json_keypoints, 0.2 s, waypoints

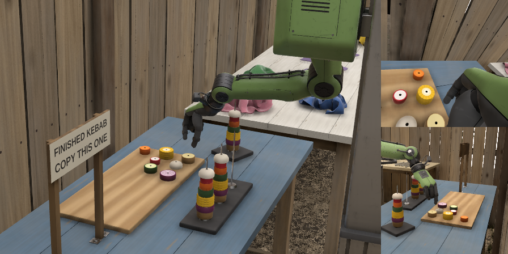R 432 -369 93, 15 14 -98, 67 -75 0, 31, tips 15 15 124, 15 79 125, 6 43 74, -10 40 66. Base. Camera -91 1356 802, 27 -90 -35, -95 -30 3
{"arm": {"points": [414.2, -385.8, 210.0, 415.1, -350.1, 92.6, 449.3, -388.3, 92.5], "thumb": [14.9, 14.7, 124.3], "index": [14.9, 78.7, 125.5], "middle": [5.8, 43.3, 74.0], "ring": [-10.2, 40.5, 65.7]}, "base": [0.0, 0.0, 0.000]}

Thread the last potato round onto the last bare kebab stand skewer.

{"arm": {"points": [417.9, -393.0, 191.6, 418.9, -357.5, 74.1, 453.2, -395.5, 74.1], "thumb": [14.8, 14.8, 124.3], "index": [14.8, 78.4, 125.4], "middle": [5.7, 43.2, 73.5], "ring": [-10.2, 40.5, 65.1]}, "base": [-0.1, 0.0, 0.000]}
